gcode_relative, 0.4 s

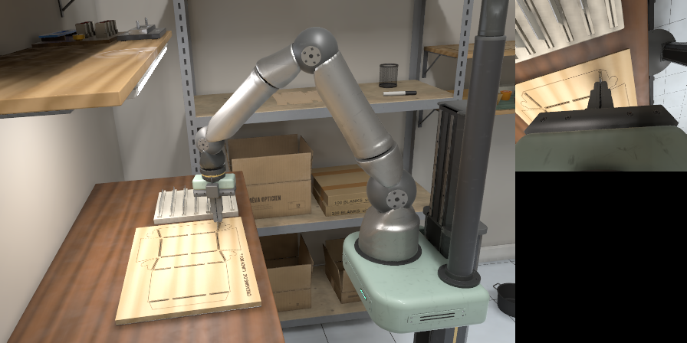R 462 -174 946, -1 0 -100, -98 18 1, 1. Base. Camera 456 963 1515, -9 -93 -36, -99 12 -5

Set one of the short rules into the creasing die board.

G91 G1 X0.4 Y0.1 Z-10.1 A0.0 B0.0 C0.0 S0.3
